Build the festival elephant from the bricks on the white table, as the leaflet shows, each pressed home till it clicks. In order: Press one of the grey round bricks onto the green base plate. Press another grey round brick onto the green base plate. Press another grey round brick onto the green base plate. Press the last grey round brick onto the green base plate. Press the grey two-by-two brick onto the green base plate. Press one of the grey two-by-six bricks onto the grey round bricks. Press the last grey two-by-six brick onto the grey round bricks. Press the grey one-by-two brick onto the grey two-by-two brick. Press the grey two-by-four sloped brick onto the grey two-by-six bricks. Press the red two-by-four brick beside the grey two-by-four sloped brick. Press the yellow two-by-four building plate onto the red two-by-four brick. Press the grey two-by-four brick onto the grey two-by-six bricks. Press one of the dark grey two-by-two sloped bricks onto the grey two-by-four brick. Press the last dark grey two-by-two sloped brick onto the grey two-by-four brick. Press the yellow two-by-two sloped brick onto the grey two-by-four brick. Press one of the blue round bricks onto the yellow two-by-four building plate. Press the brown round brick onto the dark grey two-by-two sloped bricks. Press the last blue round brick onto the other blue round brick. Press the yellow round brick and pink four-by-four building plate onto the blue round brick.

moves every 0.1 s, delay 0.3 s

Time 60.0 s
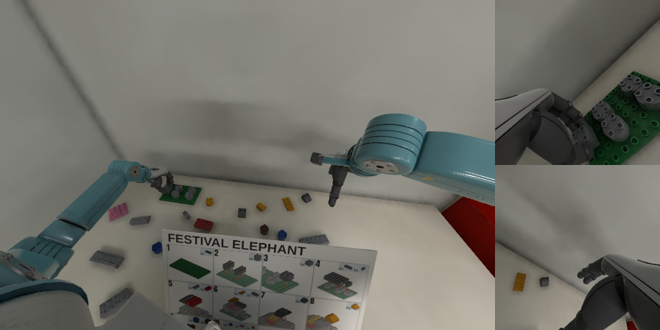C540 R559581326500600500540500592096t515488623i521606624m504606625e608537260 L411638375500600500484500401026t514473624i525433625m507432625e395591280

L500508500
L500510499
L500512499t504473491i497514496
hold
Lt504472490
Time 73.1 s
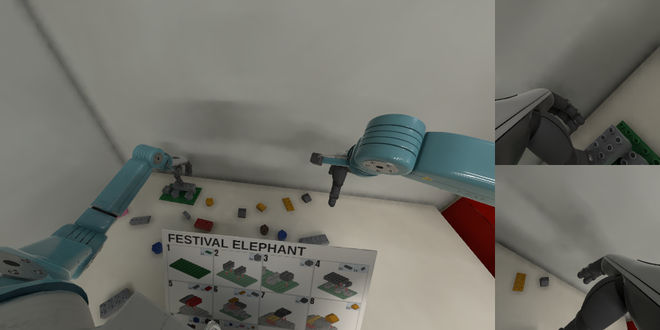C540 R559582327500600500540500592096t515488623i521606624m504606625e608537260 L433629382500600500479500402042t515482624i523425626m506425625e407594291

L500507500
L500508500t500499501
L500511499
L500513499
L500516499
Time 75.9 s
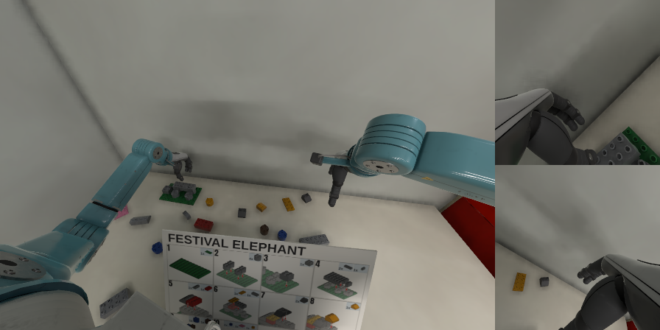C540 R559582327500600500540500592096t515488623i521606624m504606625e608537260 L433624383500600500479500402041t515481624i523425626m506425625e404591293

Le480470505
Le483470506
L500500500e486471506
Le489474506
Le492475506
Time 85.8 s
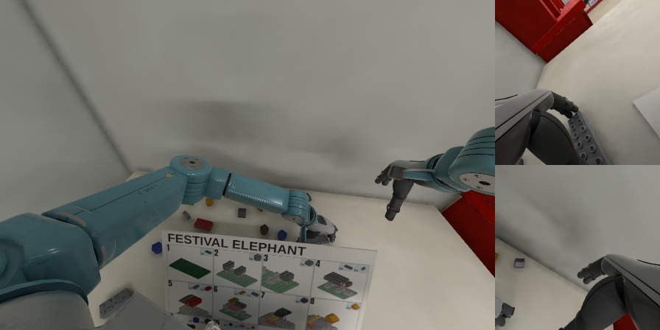C540 R587581317500600500540500592096t515488623i521606624m504606625e625539238 L559641317500600500401500484096t515512623i524394624m506394626e467570320

Lt500489502i500509502m500505500
Lm500511500
Lt500491501i500507501m500511500
Lt500491502i500504501m500500501
Lt501475503i499510502m500505501
Lt502462501i499517503m500513501
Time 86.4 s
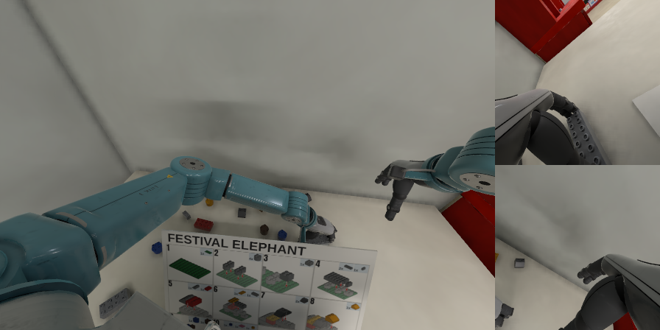C540 R587581317500600500540500592096t515488623i521606624m504606625e625539238 L559641317500600500401500484092t515507624i524400625m506400625e467570320

Lt502461499i499521503m500517500
Li499522503m500518500
hold
Li498523503
hold
L498496501
L496489502500501500500
L489483505e488486508
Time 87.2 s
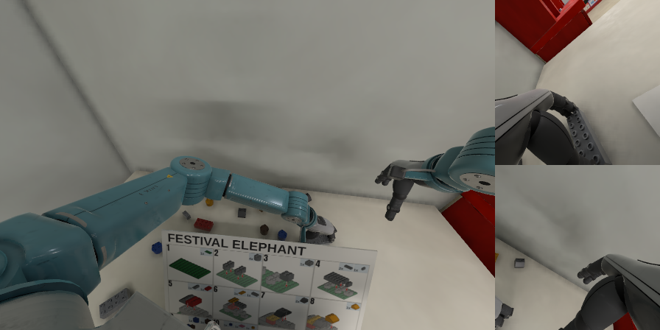C540 R587581317500600500540500592096t515488623i521606624m504606625e625539238 L559641317500600500401500484090t515503625i524398625m507398626e467570320

L478481509500502500500e477483511
L466483513500503500500e466483512
L455486518499504500500e456483511
L449489521499504500500e451483508
L447492521500504500500e451484504
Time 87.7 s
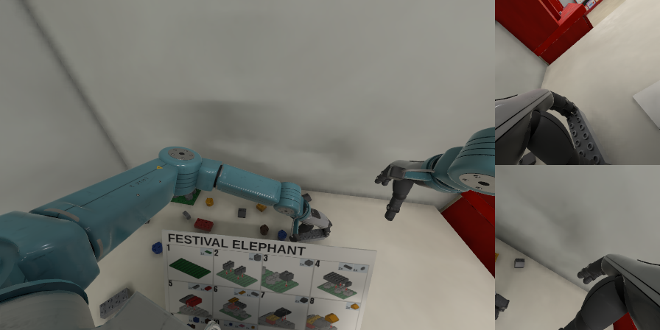C540 R587581317500600500540500592096t515488623i521606624m504606625e625539238 L550634321500600500401500487090t515503625i524398625m507398626e457564325

L446495521500505501500
L446497521499505501500
L446498521499504500500
L446498521500504500500
L447498522500504501500
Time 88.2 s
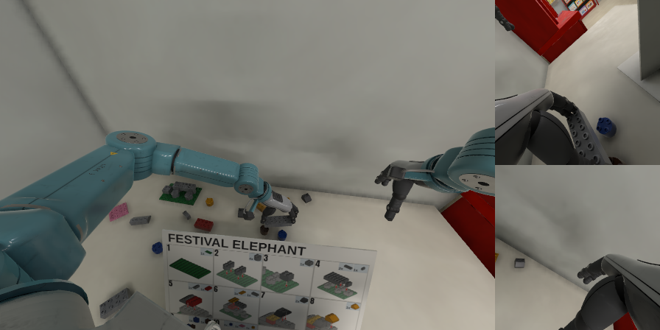C540 R587581317500600500540500592096t515488623i521606624m504606625e625539238 L521629332500600500400500495090t515503625i524398625m507398626e431555326

L446499521500504501500
L446499521500505500500
L446499521500505500500e471497484
L446499521500504501500e475495485
L447499521500504501500
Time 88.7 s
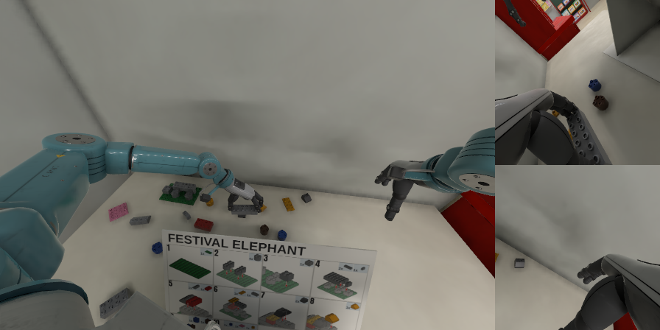C540 R587581317500600500540500592096t515488623i521606624m504606625e625539238 L489628345501600500400501504090t515503625i524398625m507398626e409554318

L446499521500505500500
L446499521500505500500
L447499521500504501500
L447499521500504501500
L450499520500504501500e499499499
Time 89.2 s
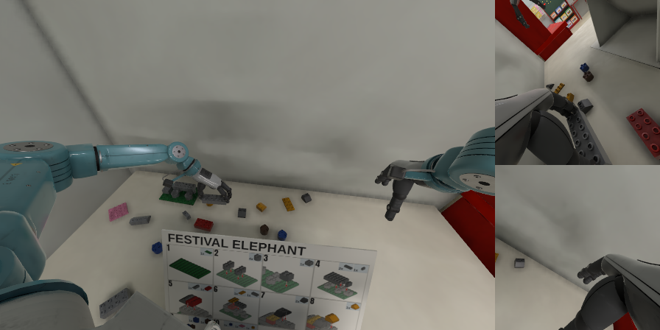C540 R587581317500600500540500592096t515488623i521606624m504606625e625539238 L463628355501600500401501511090t515503625i524398625m507398626e397553310

L455499518500504500500e503499503
L462500515500503500500
L470502511500502501500
L478502509500502501500
L485503506
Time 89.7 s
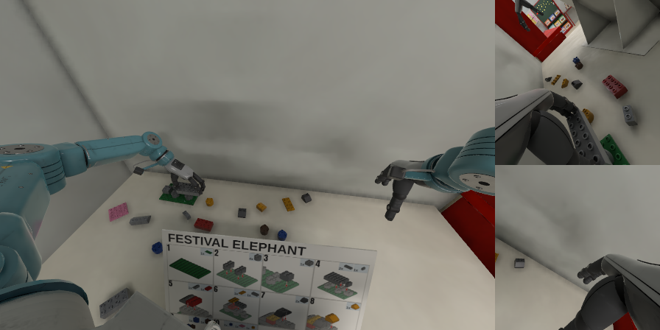C540 R587581317500600500540500592096t515488623i521606624m504606625e625539238 L437627365501600500402501518090t515503625i524398625m507398626e397553310

L491503503500501501500
hold
hold
hold
L498502500500499500500
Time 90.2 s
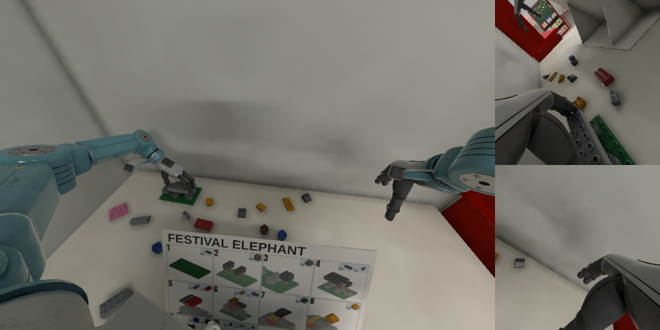C540 R587581317500600500540500592096t515488623i521606624m504606625e625539238 L430628368500600500402500520090t515503625i524398625m507398626e399555311

L497505500
L497508500501499500500
L499509500
L500508500
L501507500
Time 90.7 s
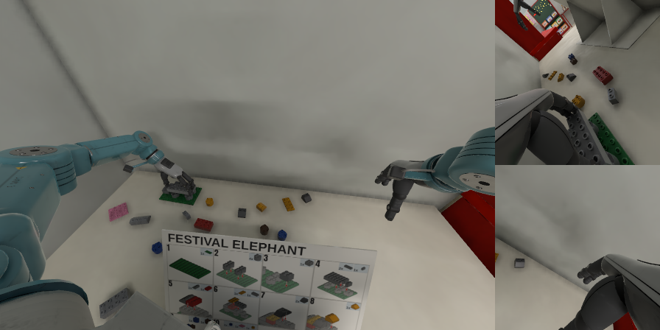C540 R587581317500600500540500592096t515488623i521606624m504606625e625539238 L429630368500600500402500519090t515503625i524398625m507398626e399556311

L501505501
L501503502
L500502502
L500502501
L501502500
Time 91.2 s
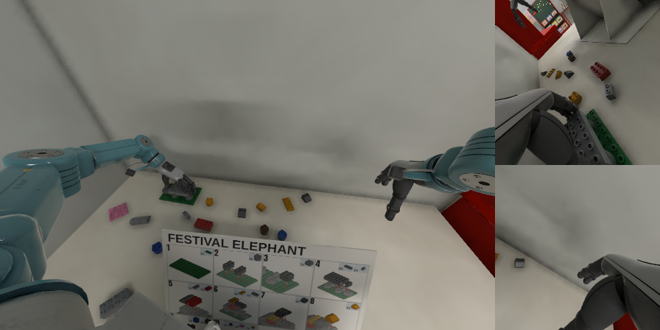C540 R587581317500600500540500592096t515488623i521606624m504606625e625539238 L429633368500600500402500519090t515503625i524398625m507398626e401557312

L501502500
L500502500
L498502500
hold
L500502500
L500504500
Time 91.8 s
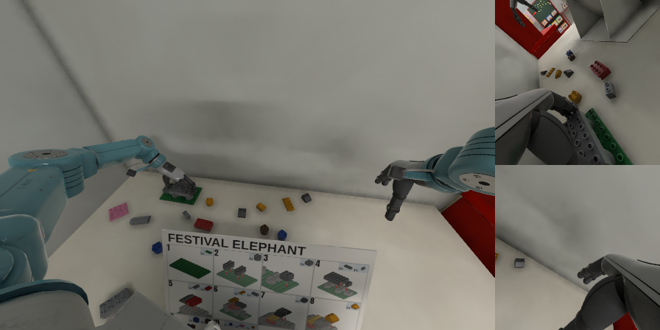C540 R587581317500600500540500592096t515488623i521606624m504606625e625539238 L429634368500600501402500519090t515503625i524398625m507399626e401558312

L500506500
L500507500
hold
hold
L500504500t501481501i499512502m499509500
L500502500t500499500i500500501m500500501
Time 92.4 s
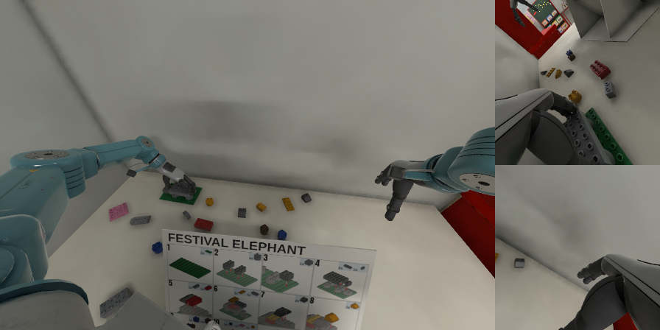C540 R587581317500600500540500592096t515488623i521606624m504606625e625539238 L429634369500600501402500519090t515504624i524399625m507399626e402558313

L499501500t500501500i500499500m500499500
R500500501 L499500500t500501501i500499500m500498500
Lt500501501i500499500m500498500
Lt500501500i500497499
Lt500504499i500497499m500498500
Lt500505498
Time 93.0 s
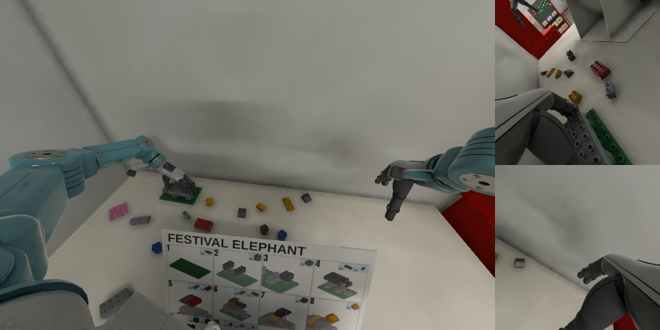C540 R587581317500600500540500592096t515488623i521606624m504606625e625539238 L429634368500600500402500519096t515508624i524397625m506397626e401558312

L500499501t500503499m500498499
L501496501
L501492500i500501500
L500487500499500501500
L500485500t500492501i500503501m500503500
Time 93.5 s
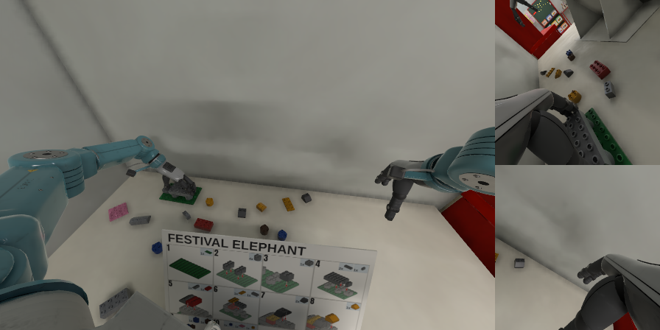C540 R587581317500600500540500592096t515488623i521606624m504606625e625539238 L429634368500600500402500519096t515512623i524393624m507394626e401558312

L502490499t500487501i500507501m500509500
L504497498t500484501i500513501m500512500
L506500499t500487500i500513500m500512500
L508500499t500494500i500511500m500512500
L508500498t500497500i500501500m500501500
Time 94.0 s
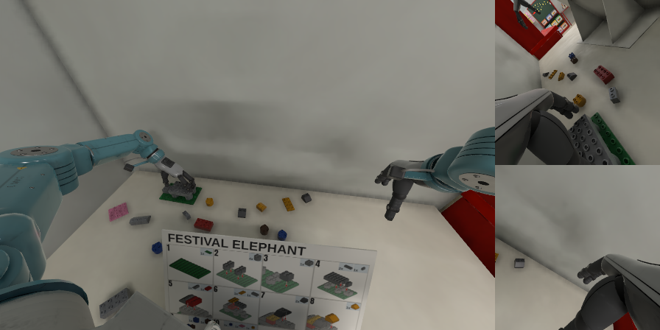C540 R587581317500600500540500592096t515488623i521606624m504606625e625539238 L430628368499600500402499519087t515502624i524400625m507400625e399555311

L508500498t500488500i500504500m500504500
L508500498t500497500i500502500e500496501
L508500498i500504500m500505500
L507500498t500504500m500503500
L507500498m500502500
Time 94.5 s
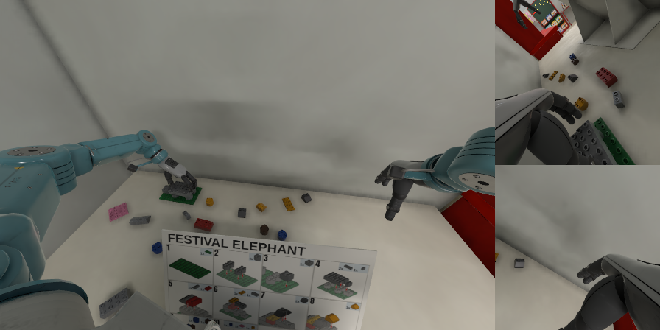C540 R587581317500600500540500592096t515488623i521606624m504606625e625539238 L434628367499600500402499519061t515488624i524413625m506411625e399555312

L506500499
L505500499
L504500499
L503501499
L502504500
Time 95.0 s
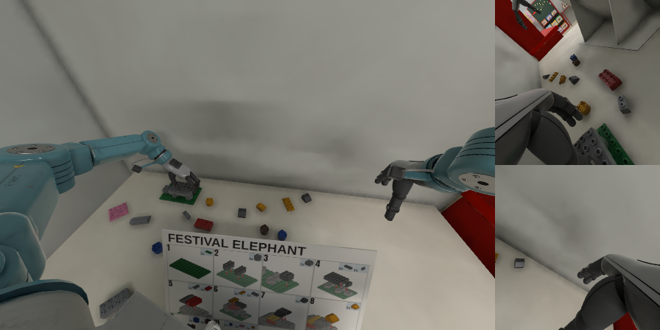C540 R587581317500600500540500592096t515488623i521606624m504606625e625539238 L438628366499600500402499519060t515490624i524415625m506415625e399554312

L501507500
L500508500
L500507500
L500506500
L499509499
